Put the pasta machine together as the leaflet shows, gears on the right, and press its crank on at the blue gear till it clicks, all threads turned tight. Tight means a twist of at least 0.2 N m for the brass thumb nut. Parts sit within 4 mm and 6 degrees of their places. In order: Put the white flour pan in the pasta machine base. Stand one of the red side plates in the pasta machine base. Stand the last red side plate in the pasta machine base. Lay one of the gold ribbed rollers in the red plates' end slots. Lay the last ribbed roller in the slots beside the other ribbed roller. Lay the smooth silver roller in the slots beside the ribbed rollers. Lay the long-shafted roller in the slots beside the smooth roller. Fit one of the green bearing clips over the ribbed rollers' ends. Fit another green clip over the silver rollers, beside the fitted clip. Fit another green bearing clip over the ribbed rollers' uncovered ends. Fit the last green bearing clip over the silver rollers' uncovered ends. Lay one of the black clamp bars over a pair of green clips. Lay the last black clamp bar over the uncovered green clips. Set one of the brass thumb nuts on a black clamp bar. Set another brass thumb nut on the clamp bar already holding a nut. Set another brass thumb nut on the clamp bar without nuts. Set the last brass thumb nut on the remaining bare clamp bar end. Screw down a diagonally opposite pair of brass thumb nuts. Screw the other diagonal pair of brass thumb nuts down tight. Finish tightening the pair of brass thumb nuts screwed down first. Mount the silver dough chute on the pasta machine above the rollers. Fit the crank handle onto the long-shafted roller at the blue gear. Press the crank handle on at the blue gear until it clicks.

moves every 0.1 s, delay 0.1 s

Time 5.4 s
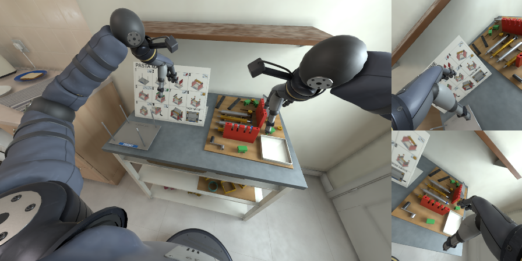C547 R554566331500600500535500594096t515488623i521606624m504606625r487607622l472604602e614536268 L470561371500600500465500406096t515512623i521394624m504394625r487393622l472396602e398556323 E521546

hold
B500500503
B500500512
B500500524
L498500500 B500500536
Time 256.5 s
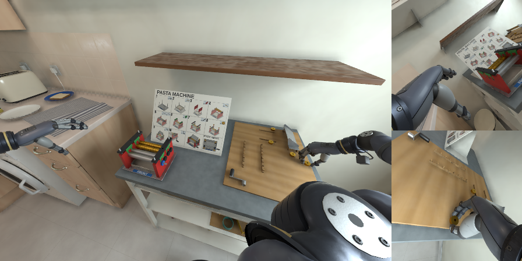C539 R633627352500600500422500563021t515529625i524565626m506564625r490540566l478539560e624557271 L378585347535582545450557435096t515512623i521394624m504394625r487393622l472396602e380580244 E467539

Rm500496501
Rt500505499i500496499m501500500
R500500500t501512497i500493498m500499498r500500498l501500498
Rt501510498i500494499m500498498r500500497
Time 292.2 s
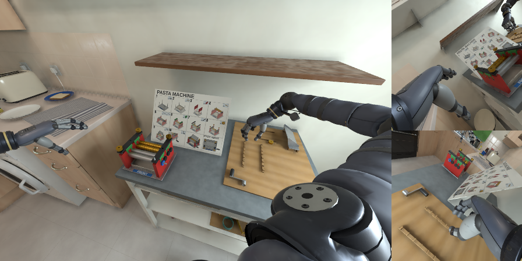C539 R568607373494599489401495510031t515524624i524570626m506570626r490540566l479539559e613542305 L378585347535582545450557435096t515512623i521394624m504394625r487393622l472396602e380580244 E467539

R554521523503499496500
R553522522504500496500
R549520520505501497500
R541518517505501498500
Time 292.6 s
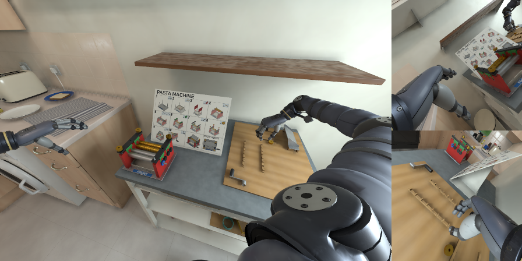C539 R592616383498600494400499510031t515524624i524570626m506570626r490540566l479539559e610550311 L378585347535582545450557435096t515512623i521394624m504394625r487393622l472396602e380580244 E467539

R531514513504500498500
R521510509503500498500
R511506505
R504503501501500499500
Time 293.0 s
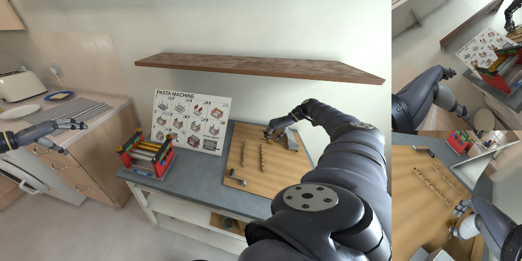C539 R605621388500600499401500510031t515524624i524570626m506570626r490540566l479539559e604559318 L378585347535582545450557435096t515512623i521394624m504394625r487393622l472396602e380580244 E467539

hold
hold
hold
hold
R500506500
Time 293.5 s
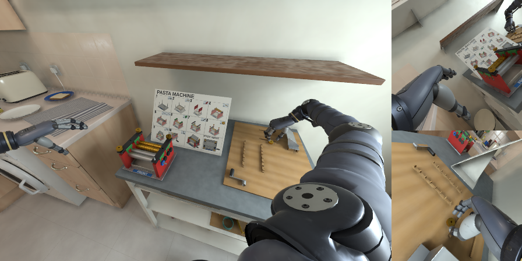C539 R605621388500600500401500510031t515524624i524570626m506570626r490540566l479539559e605559318 L378585347535582545450557435096t515512623i521394624m504394625r487393622l472396602e380580244 E467539

R500511499t500505500i500495500m500495500
R499514499i500494500m500494500
R499513500t500505500i500494500m500494500
R499508500t500505500i500494500m500494500
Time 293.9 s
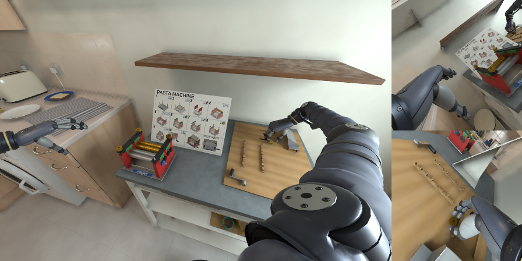C539 R605626388500600500401500510022t515528624i524565626m506565626r490540566l479539559e604561319 L378585347535582545450557435096t515512623i521394624m504394625r487393622l472396602e380580244 E467539

Rt500499500i500494500m500499500
Rt500503499i499498499m500498499
R501501500t501509498i499497499m500496498r500500499l500501499
Rt502515496i499496498m500494497r500500497l501500497
